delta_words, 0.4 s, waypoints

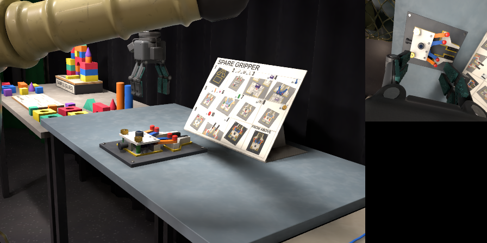R -91 213 1195, 2 100 -1, 83 -1 56, 78. Base. Camera 408, 1 25 97, 100 -2 0

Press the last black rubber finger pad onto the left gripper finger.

R left 6 up 6 near 7 tipleft 1 open 1 B500500500
